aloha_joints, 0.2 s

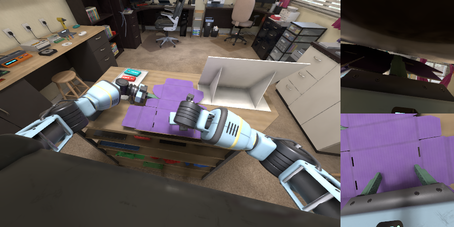R joints 79 11 -74 105 33 -97 71, 482 28 48, 48 9 -87, 16 -99 -1, 90. L joints 81 32 -68 43 139 -67 83, 639 199 22, 15 -90 -41, 99 16 1, 0. Torso joints 454. Base. Head 12 51. Camera 160 16 503, 62 13 -78, 21 -98 0
[1.418, 0.561, -1.191, 0.758, 2.425, -1.173, 1.450, 0.00, 1.375, 0.194, -1.293, 1.839, 0.569, -1.686, 1.247, 0.81, 0.454, 0.000, 0.000, 0.000, 0.209, 0.888]

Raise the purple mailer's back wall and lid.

[1.418, 0.561, -1.191, 0.757, 2.426, -1.174, 1.449, 0.00, 1.341, 0.204, -1.328, 1.816, 0.523, -1.627, 1.250, 0.81, 0.454, 0.000, 0.000, 0.000, 0.208, 0.888]
